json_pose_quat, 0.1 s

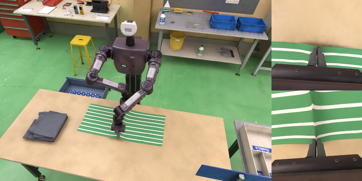R 314 9 841, 2 0 -100, -2 -100 0, 3. L 609 5 840, 18 0 -98, -1 -100 0, 2. Base. Camera 1377 275 2217, -69 -12 -72, -18 98 1
{"right": {"position": [0.314, 0.009, 0.841], "rotation": [0.002, -1.000, 0.008, -0.008], "gripper": 0.003}, "left": {"position": [0.609, 0.005, 0.840], "rotation": [0.000, -0.996, 0.006, -0.089], "gripper": 0.002}, "base": [0.000, 0.000, 0.000]}

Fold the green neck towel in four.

{"right": {"position": [0.316, 0.008, 0.879], "rotation": [0.002, -1.000, 0.008, -0.016], "gripper": 0.004}, "left": {"position": [0.612, 0.004, 0.878], "rotation": [0.000, -0.996, 0.006, -0.093], "gripper": 0.000}}
